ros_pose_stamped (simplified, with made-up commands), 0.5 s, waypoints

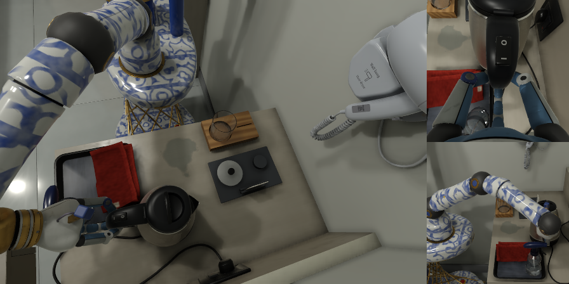R 603 -114 135, 7 70 -72, 87 -39 -29, 17, tips 0 -6 145, 3 4 145, -33 20 145. Base. Camera 659 7 673, -33 23 -92, 26 96 14
pose: {position: {x: 0.6026, y: -0.1138, z: 0.1355}, orientation: {x: -0.804, y: -0.460, z: -0.220, w: 0.306}}
gripper: {position: 0.0166}
thumb: {thumb_x: 0.0000, thumb_y: -0.0061, thumb_z: 0.1452}
index: {index_x: 0.0030, index_y: 0.0035, index_z: 0.1446}
middle: {middle_x: -0.0326, middle_y: 0.0202, middle_z: 0.1449}
base: {forward: 0.0000, left: 0.0000, turn_left: 0.000}

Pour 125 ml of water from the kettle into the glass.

pose: {position: {x: 0.6004, y: -0.1146, z: 0.1705}, orientation: {x: -0.795, y: -0.456, z: -0.237, w: 0.323}}
gripper: {position: 0.0209}
thumb: {thumb_x: 0.0000, thumb_y: 0.0219, thumb_z: 0.1242}
index: {index_x: -0.0221, index_y: -0.0214, index_z: 0.1166}
middle: {middle_x: -0.0033, middle_y: -0.0005, middle_z: 0.1315}
base: {forward: 0.0000, left: -0.0002, turn_left: 0.000}
